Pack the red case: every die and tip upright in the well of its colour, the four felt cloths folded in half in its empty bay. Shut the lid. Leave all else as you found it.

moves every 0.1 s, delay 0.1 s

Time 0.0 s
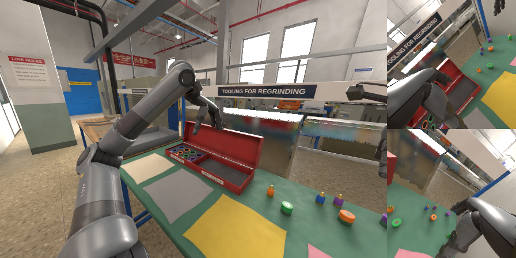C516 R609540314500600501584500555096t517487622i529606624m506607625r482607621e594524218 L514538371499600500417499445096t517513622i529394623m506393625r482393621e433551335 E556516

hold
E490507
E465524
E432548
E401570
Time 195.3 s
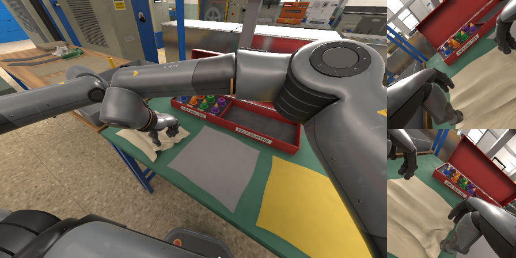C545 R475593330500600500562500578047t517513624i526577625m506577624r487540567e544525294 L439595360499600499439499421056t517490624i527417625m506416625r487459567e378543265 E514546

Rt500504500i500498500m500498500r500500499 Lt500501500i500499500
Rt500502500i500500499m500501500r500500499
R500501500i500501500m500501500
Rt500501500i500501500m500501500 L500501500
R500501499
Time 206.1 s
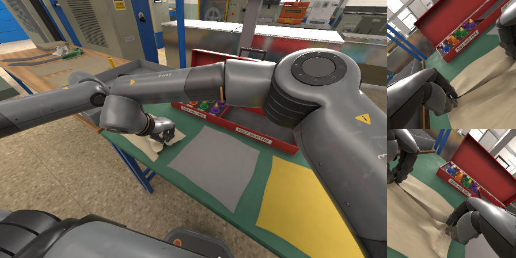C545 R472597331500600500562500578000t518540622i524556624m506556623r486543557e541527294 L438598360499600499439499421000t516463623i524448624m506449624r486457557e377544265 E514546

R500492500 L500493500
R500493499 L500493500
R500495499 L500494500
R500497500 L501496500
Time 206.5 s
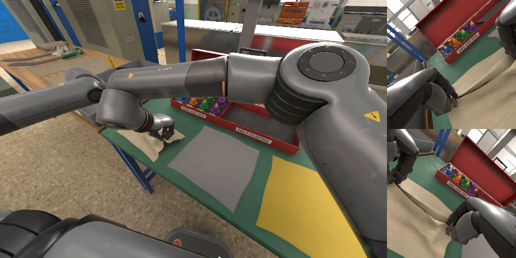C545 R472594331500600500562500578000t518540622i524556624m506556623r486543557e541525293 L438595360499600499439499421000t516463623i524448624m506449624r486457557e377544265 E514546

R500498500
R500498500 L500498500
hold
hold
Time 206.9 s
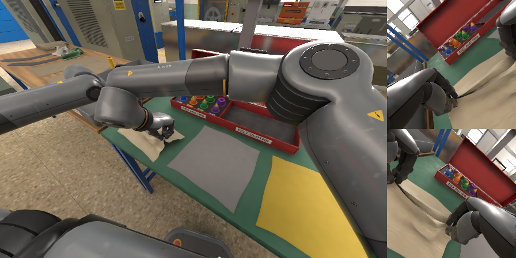C545 R472593331500600500562500578000t518540622i524556624m506556623r486543557e541525293 L438594360499600499439499421000t516463623i524448624m506449624r486457557e377544265 E514546

hold
R501498501 L500498501
R502496501 L501496501
R503492503500499500500 L501492501500499500500
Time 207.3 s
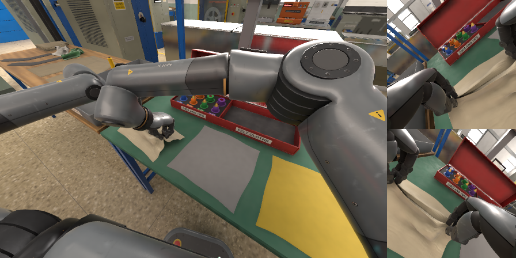C545 R472592331500600500562500578000t518540622i524556624m506556623r486543557e541525293 L438593360499600499439499421000t516463623i524448624m506449624r486457557e378544265 E514546

R503489504 L501488501
R504485505500498500500 L501485502500498500500
R505482506500497500500 L501483502500498500500
R506481507 L502481503500498500500
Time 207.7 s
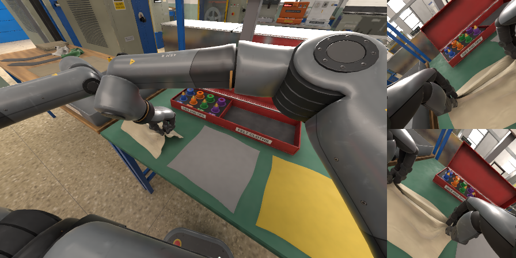C545 R474586333500600500560500580000t518540622i524556624m506556623r486543557e544522292 L438587361499600499441499420000t516463623i524448624m506449624r486457557e378543266 E514546

R506481507500498500500 L502480503500498500500
R506481507500498500500 L502481503500498500500
R505480507500498500500 L501480503500497500500
R505480507500498500500 L501480503500497500500
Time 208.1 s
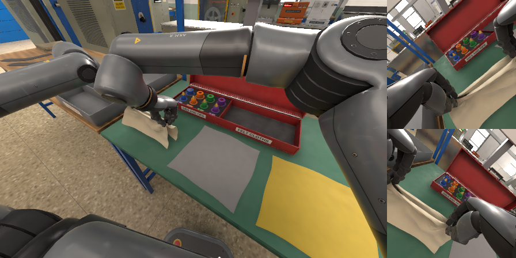C545 R476577336500600500557500582000t518540622i524556624m506556623r486543557e547518291 L439579363500600499444499417000t516463623i524448624m506449624r486457557e379541268 E514546

R505481507500497500500 L501481502500498500500
R505484506 L502483502500498500500
R505487505500498500500 L501486502
R503490504 L501490502500499500500
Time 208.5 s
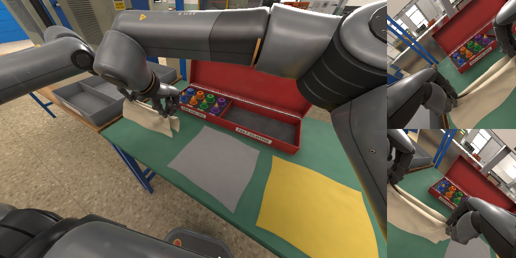C545 R478570339499600500554500584000t518540622i524556624m506556623r486543557e549516290 L439572364500600499446499416000t516463623i524448624m506449624r486457557e380538269 E514546

R502493503 L501493501
R501495501 L500496500
L500498500
R501499500
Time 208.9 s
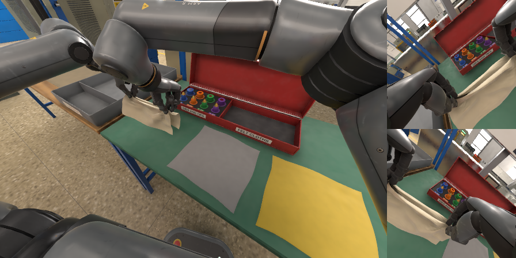C545 R479568340499600500554500584000t518540622i524556624m506556623r486543557e550515290 L440570364500600499446499416000t516463623i524448624m506449624r486457557e380537269 E514546

hold
hold
hold
hold
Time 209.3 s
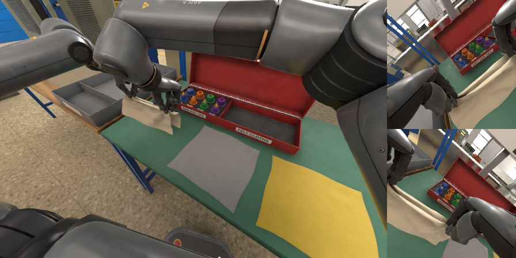C545 R479568340499600500554500584000t518540622i524556624m506556623r486543557e550515290 L440570364500600499446499416000t516463623i524448624m506449624r486457557e380537269 E514546

hold
R500500500
hold
hold
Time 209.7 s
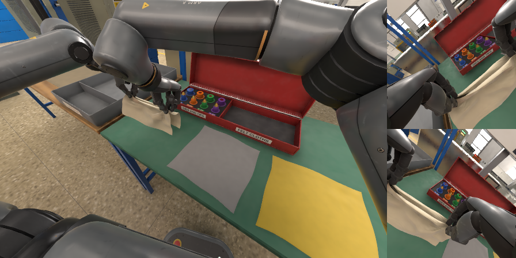C545 R479568340499600500554500584000t518540622i524556624m506556623r486543557e550515290 L440570364500600499446499416000t516463623i524448624m506449624r486457557e380537269 E514546

hold
hold
hold
hold
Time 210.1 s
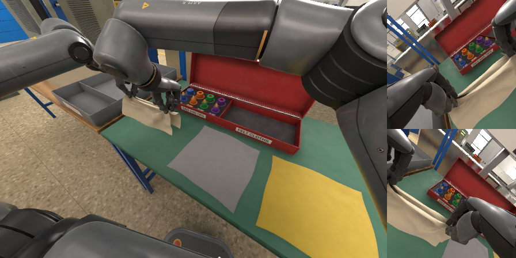C545 R479568340499600500554500584000t518540622i524556624m506556623r486543557e550515290 L440570364500600499446499416000t516463623i524448624m506449624r486457557e380537269 E514546

hold
hold
hold
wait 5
L499499500e499505502
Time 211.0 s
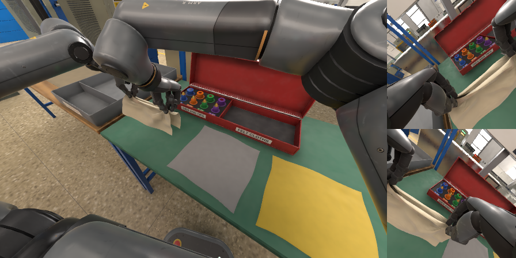C545 R479568340499600500554500584000t518540622i524556624m506556623r486543557e550515290 L440570364500600499446499416000t516463623i524448624m506449624r486457557e380537269 E514546

Le498510503
Le498514505
Rm500483491 L499500500500499500500e498518506
Le498521506
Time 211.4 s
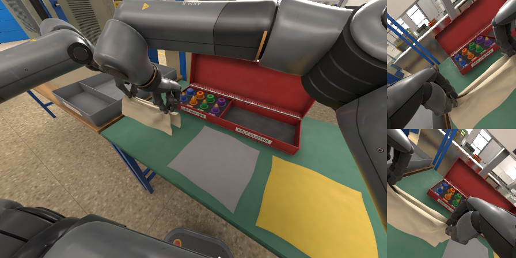C545 R479568340499600500554500584000t518540622i524556624m506556624r486543557e550515290 L440570364500600499447499415000t516463623i524448624m506449624r486457557e379543271 E514546

Le499524508
L499500500e500527509
Le502529512
Le504531512
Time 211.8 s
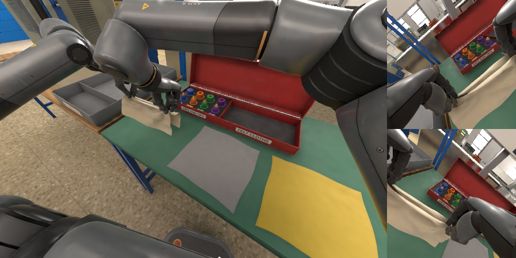C545 R479568340499600500554500584000t518540622i524556624m506556624r486543557e550515290 L440570364500600499447499415000t516463623i524448624m506449624r486457557e379555275 E514546

R503500499 L502500499e505523511
R506500497 L506501497e503514506
R511500495 L511500495e502505504
R516500492 L515500493
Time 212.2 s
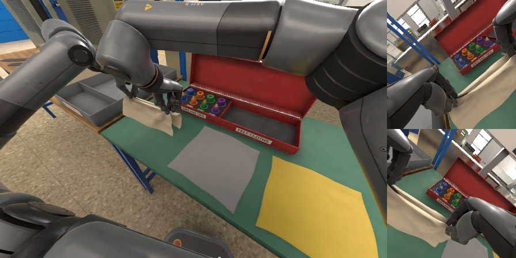C545 R481569339500600500554500584000t518540622i524556624m506556624r486543557e552515290 L442570363500600499447499415000t516463623i524448624m506449624r486457557e381561278 E514546

R522499491 L521499491
R526500489 L526500489
R531500486 L531500487
R536500484 L535499485
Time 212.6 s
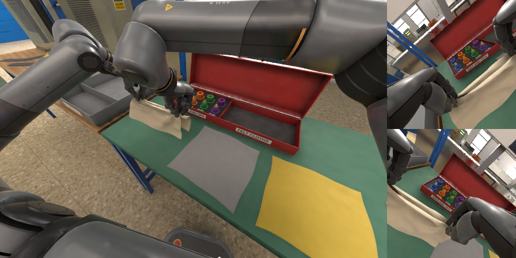C545 R494569333499600501554500584000t518540622i524556624m506556624r486543557e564513288 L454570358500600499447499415000t516463623i524448624m506449624r486457557e382559280 E514546

R538499484 L538499484
R538500484 L538500484
R538500483499500499500 L537500484
R537500483 L537500484
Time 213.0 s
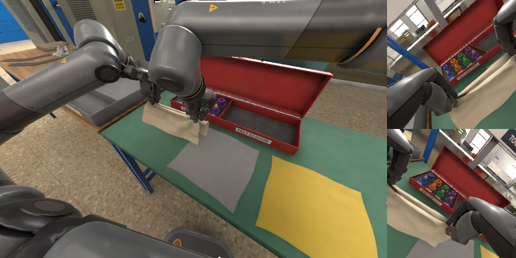C545 R508569327499600501554500584000t518540622i524556624m506556624r486543557e580512283 L468570351499600499447499415000t516463623i524448624m506449624r486457557e384553285 E514546

R537500484 L538500485
R538500484 L538500485
R538500484 L538500485
R538500484 L538500485
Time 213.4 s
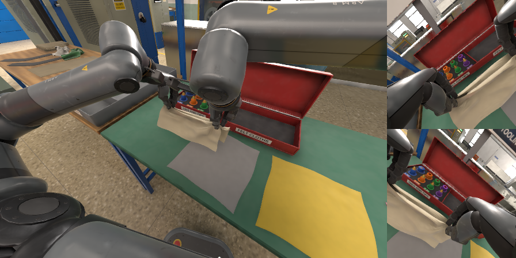C545 R524569320500600501554500584000t518540622i524556624m506556624r486543557e595513274 L485570345500600499447499415000t516463623i524448624m506449624r486457557e391554296 E514546

R538500485 L538501485
R538500486 L539501487
R539501488 L539501489
R540502490 L540502491
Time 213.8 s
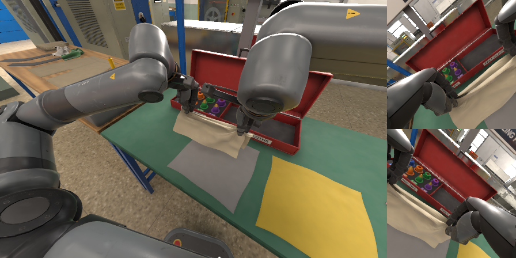C545 R540569314500600500554500584000t518540622i524556624m506556624r486543557e609516260 L501570339500600500446499416000t516463623i524448624m506449624r486457557e403557309 E514546

R540502492 L540502493
R540502495 L540503495500499500500e537495523
R540502498 L540503498e537494520
R540503500 L540504501e537496517
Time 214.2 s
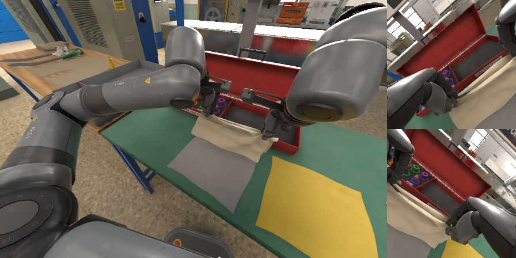C545 R559570311500600500554500584000t518540622i524556624m506556624r486543557e619521242 L520571336499600500447499415000t516463623i524448624m506449624r486457557e419555319 E514546

R537504503 L538504504
R533504505 L534504506
R528504506 L527504507
R522503506 L522504507
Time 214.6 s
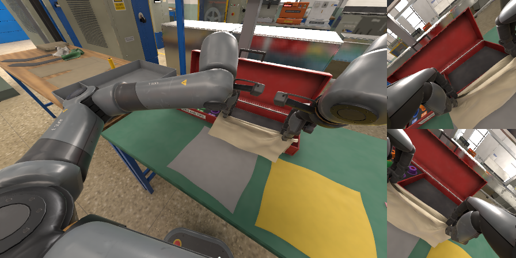C545 R573573313500600500554500584000t518540622i524556624m506556624r486543557e622524230 L534574338499600500447499415000t516463623i524448624m506449624r486457557e433555324 E514546

R516502505 L516503506
R512501504 L511502504
R507501502500500500500 L506501503
R504500501 L503501502
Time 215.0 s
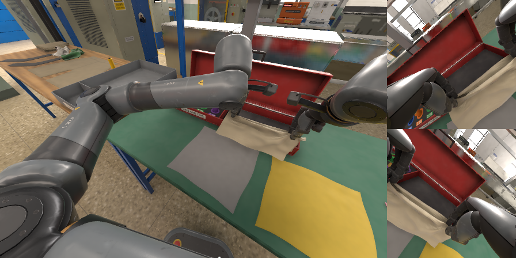C545 R577573314500600500554500584000t518540622i524556624m506556624r486543557e623525226 L538574340499600500447499415000t516463623i524448624m506449624r486457557e438555325 E514546

hold
hold
hold
hold
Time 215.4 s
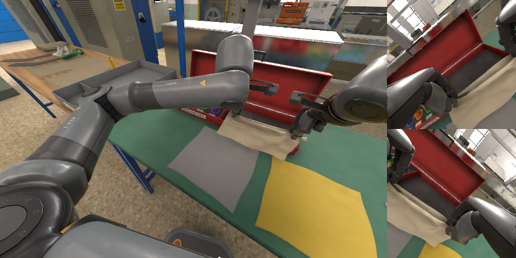C545 R578573315500600500554500584000t518540622i524556624m506556624r486543557e623525226 L539575340499600500447500415000t516463623i524448624m506449624r486457557e438555325 E514546

hold
hold
hold
hold
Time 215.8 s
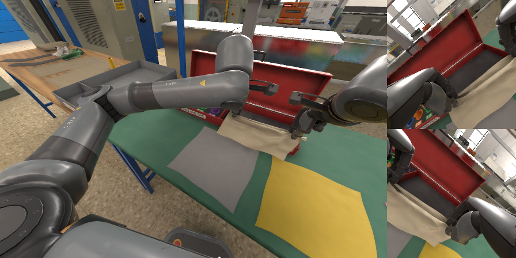C545 R577573315500600500554500584000t518540622i524556624m506556624r486543557e623525226 L539575340500600500447500415000t516463623i524448624m506449624r486457557e438556325 E514546

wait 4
R501501501 L501501502
R502501503 L502501504
R503502507 L503503507
R505504509 L505504509
R506505512 L506505511
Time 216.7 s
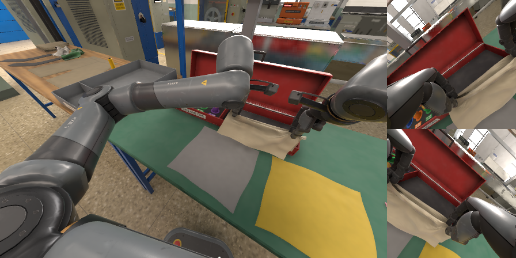C545 R578574317500600500554500584000t518540622i524556624m506556624r486543557e623526228 L540576342499600500447499415000t516463623i524448624m506449624r486457557e440556325 E514546

R507506513 L507506512
R507507514 L507507513
R508507514 L508508513
R507508513 L508508513
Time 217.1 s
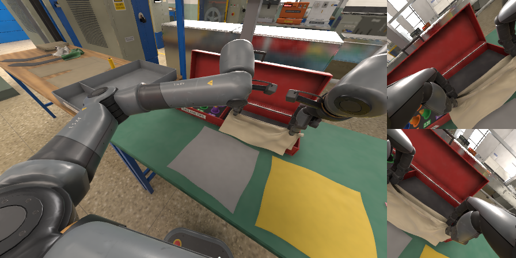C545 R581577322500600500554500584000t518540622i524556624m506556624r486543557e623527231 L543578347499600500447499415000t516463623i524448624m506449624r486457557e442557326 E514546

R507508513 L507509513
R507509512 L507510512
R507510512 L506510512
R507510512 L507510512
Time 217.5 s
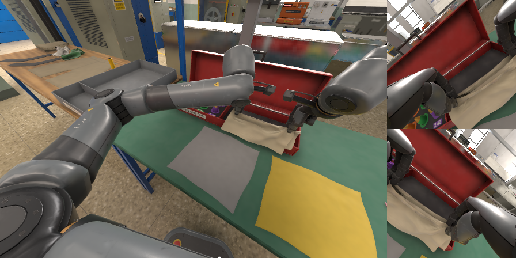C545 R585581328500600500554500584000t518540622i524556624m506556624r486543557e623528235 L546582352499600500447499415000t516463623i524448624m506449624r486457557e445558326 E514546

R507510511 L507510511
R507511511 L506511511
R507511511 L506511511
R507510511 L507510511
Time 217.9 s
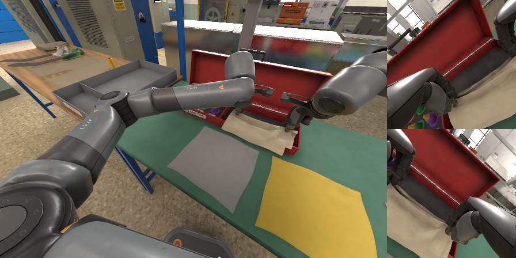C545 R588585333500600500554500584000t518540622i524556624m506556624r486543557e623530238 L549587357499600500447499415000t516463623i524448624m506449624r486457557e448560326 E514546

R507510511 L507510512
R508509512e498499506 L507509512
R508509512e498500506 L507509512e507500500
R507508512 L507508513e507498500
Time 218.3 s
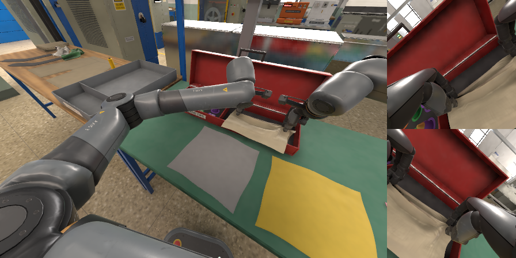C545 R591589339500600500554500584000t518540622i524556624m506556624r486543557e623529241 L553591363499600500447499415000t516463623i524448624m506449624r486457557e451560326 E514546

R507508512 L507508513
R508508513 L508508512
R508508513 L508508513
R508507513 L508507513
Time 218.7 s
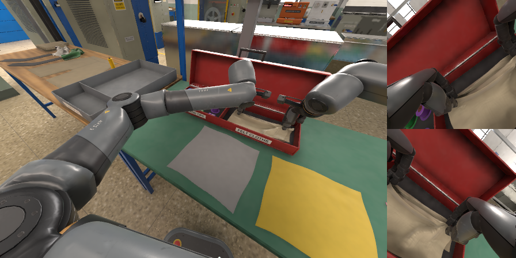C545 R595593344500600500554500584000t518540622i524556624m506556624r486543557e622531245 L556595368499600500447499415000t516463623i524448624m506449624r486457557e456561325 E514546

R508507513 L507507513
R508506512 L506506512
R506505510 L505505510
R505504507 L504504507
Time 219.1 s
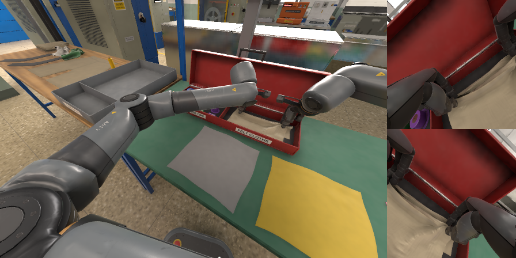C545 R598595349500600500554500584000t518540622i524556624m506556624r486543557e622533248 L559597373499600500447499415000t516463623i524448624m506449624r486457557e460561325 E514546

R503503504 L503502505
R502501502 L502501503
R501500502 L501501502
hold
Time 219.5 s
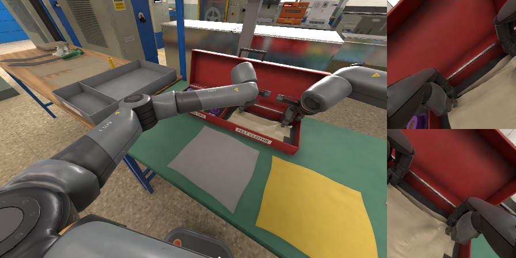C545 R599596351500600500554500584000t518540622i524556624m506556624r486543557e621534249 L560598375499600500447499415000t516463623i524448624m506449624r486457557e461562324 E514546

R500500500
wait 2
R500501499
R500502500 L500501500
R500504500 L500503500
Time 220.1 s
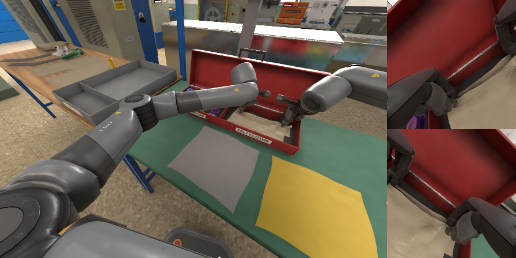C545 R599597351500600500554500584000t518540622i524556624m506556624r486543557e622534249 L561599375499600500447499415000t516463623i524448624m506449624r486457557e462562324 E514546

R500505500 L500504499499500500500
R500505499 L500504499
R500503499
L500502500
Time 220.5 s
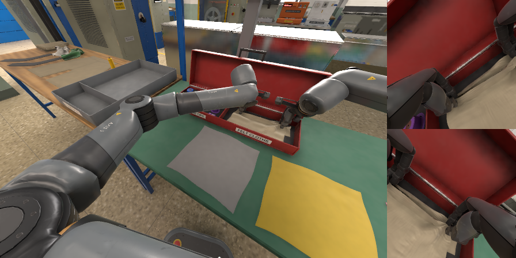C545 R599599351500600500554500584000t518540622i524556624m506556624r486543557e622534250 L561600375499600499447499415000t516463623i524448624m506449624r486457557e462562324 E514546

R500501500
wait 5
R500501500 L500501500
hold
R500502500
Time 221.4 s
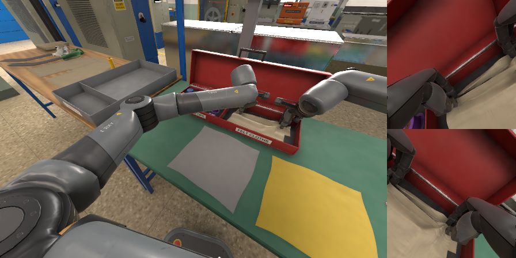C545 R599599351500600500554500584000t518540622i524556624m506556624r486543557e622534250 L561600375499600499447499415000t516463623i524448624m506449624r486457557e462562324 E514546

hold
hold
R500501500
hold
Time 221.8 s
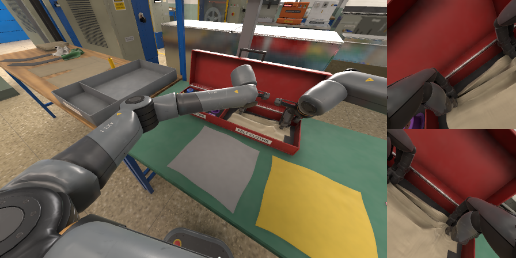C545 R599600351500600500554500584000t518540622i524556624m506556624r486543557e622535250 L561600375499600499447499415000t516463623i524448624m506449624r486457557e462563324 E514546

hold
R501501500
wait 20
R500501501 L500501501
L500501502
R501501502 L501501503
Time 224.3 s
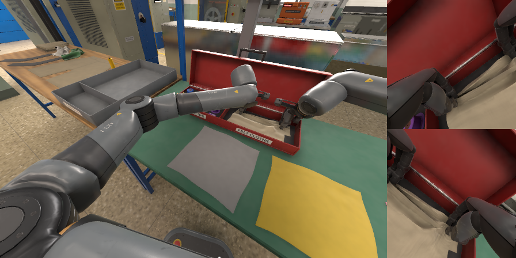C545 R599600351500600500554500584000t518540622i524556624m506556624r486543557e622535250 L561600375499600499447499415000t516463623i524448624m506449624r486457557e462563325 E514546

R502501504 L502502504
R503502504 L502502505
R503502505 L503502505500500500500i498520490
R503502505 L503502505m500518489
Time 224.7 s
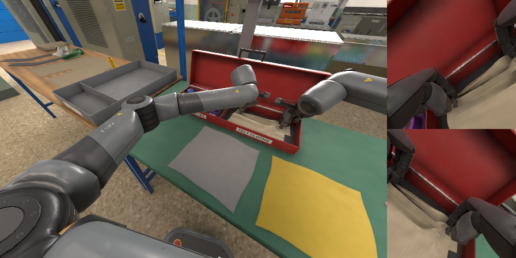C545 R600600352500600500554500584000t518540622i524556624m506556624r486543557e622535251 L562600377500600500447500415000t516463623i524448624m506449624r486457557e463562325 E514546

R503502504500500501500i498479491 L503502505t507461479
hold
R502503502t505534481
R501502502t505535481m500483491
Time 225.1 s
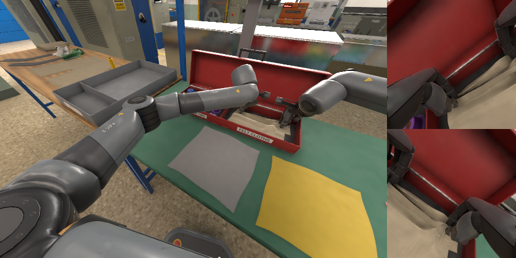C545 R600600353500600501554500584000t518539622i524555625m506556624r486543557e622535251 L562600377500600500447500415000t516464623i524449624m506450624r486457557e464562324 E514546

hold
hold
hold
hold
hold
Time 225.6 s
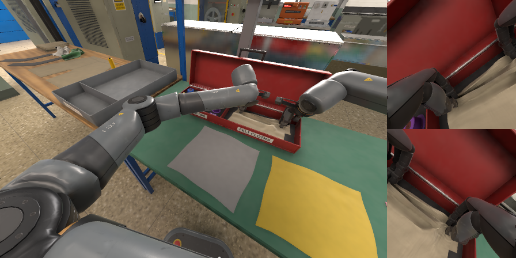C545 R600600353500600500554500584000t518539622i524555625m506555624r486543557e621535251 L562600377500600500447500415000t516463623i524449624m506450624r486457557e464562324 E514546

L501502501
hold
hold
hold
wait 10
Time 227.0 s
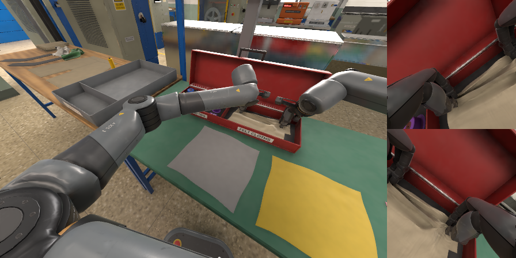C545 R600600353500600500554500584000t518539622i524556625m506555624r486543557e621535251 L562600377500600500447500415000t516463623i524449624m506450624r486457557e464562324 E514546

hold
hold
hold
Ri498479490
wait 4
R500500499 L500500500
R499497498 L499497498
R498493496 L498493496
R496489495m500482490 L497488495
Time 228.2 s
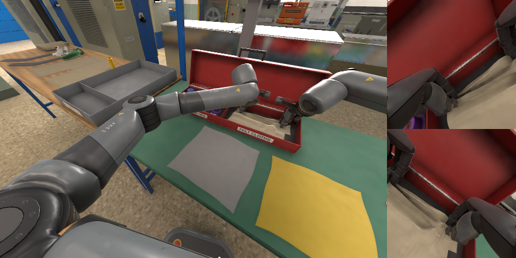C545 R600599352500600500554500584000t518539622i524555625m506555624r486543557e621535250 L562599377499600499447499415000t516463623i524449624m506450624r486457557e463562324 E514546

R496483494 L496483494
R496479493 L496480494
R496476493 L497477493
R496475493 L497474493
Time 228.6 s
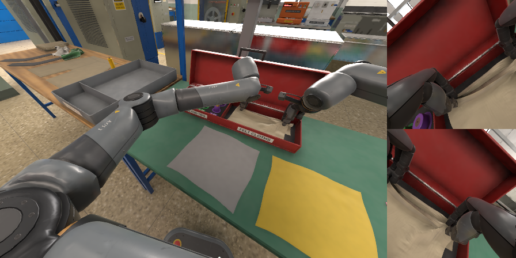C545 R598592350499600500554500584000t518539623i524555625m506555624r486543557e622532247 L560592374500600499447499415000t516463623i524449624m506450624r486457557e461559325 E514546

R496473494 L496472494
R496473494 L495472493
R495474492 L494475491
R494474490 L494475490
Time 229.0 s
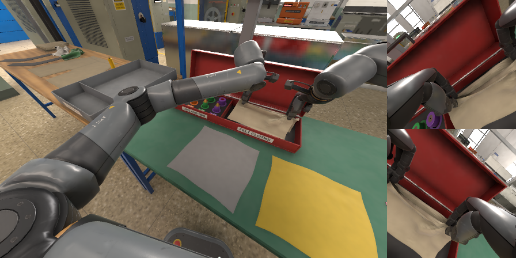C545 R597580347499600500554500584000t518539623i524555625m506555624r486543557e622529245 L558581371500600499447499415000t516463623i524449624m506450624r486457557e460554325 E514546

R493477487 L493477487e492488501
R491479485 L491479484
R489483482 L488483481
R487487480 L487487480
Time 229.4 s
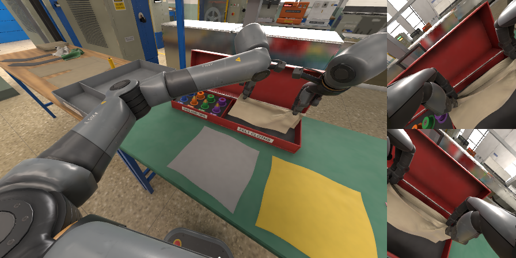C545 R592570340499600501554500584000t518539623i524555625m506555624r486543557e622527240 L554571364500600500447499415000t516463623i524449624m506450624r486457557e455551326 E514546

R486491478 L486492479
R486493477 L486494477
R485496476 L486497476
R485498476 L486498476
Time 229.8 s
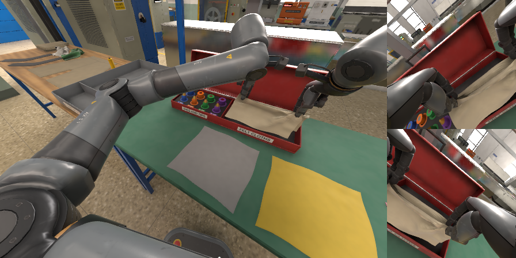C545 R587567332499600501554500584000t518539623i524555625m506555624r486543557e622525235 L549568356500600500447500415000t516463623i524449624m506450624r486457557e449552326 E514546

R485500476 L486500476
R486502477 L486503478
R488509480 L488509481e486502499
R491515485 L491516486e489505499
